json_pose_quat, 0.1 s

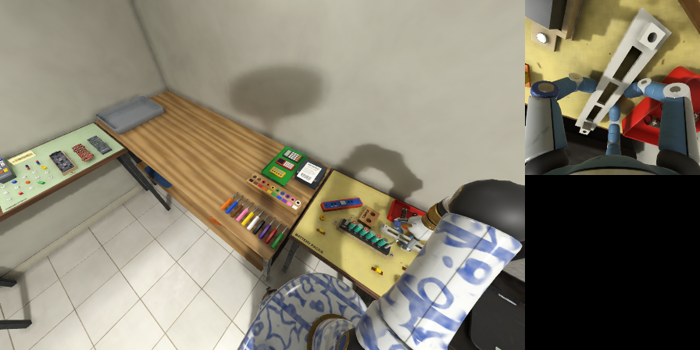R 547 -119 788, 1 -1 -100, 100 -2 1, 36, tips 0 -31 133, 19 15 131, -18 15 130. Base. Camera 2 196 1505, 51 38 -77, 59 -81 0
{"arm": {"position": [0.547, -0.119, 0.788], "rotation": [0.005, 0.714, 0.700, -0.001], "gripper": 0.036, "thumb": [0.000, -0.031, 0.133], "index": [0.019, 0.015, 0.131], "middle": [-0.018, 0.015, 0.130]}, "base": [0.000, 0.000, 0.000]}

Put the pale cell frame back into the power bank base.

{"arm": {"position": [0.547, -0.118, 0.815], "rotation": [0.001, 0.711, 0.703, -0.001], "gripper": 0.021, "thumb": [0.000, -0.022, 0.129], "index": [0.016, 0.008, 0.128], "middle": [-0.016, 0.009, 0.128]}}
